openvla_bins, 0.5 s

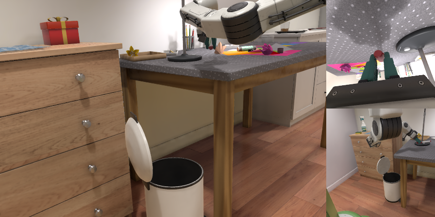R 211 -280 1238, 22 49 84, -96 -4 28, 20. Camera 919, -5 -96 -28

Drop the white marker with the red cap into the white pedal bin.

119 131 110 130 115 123 0
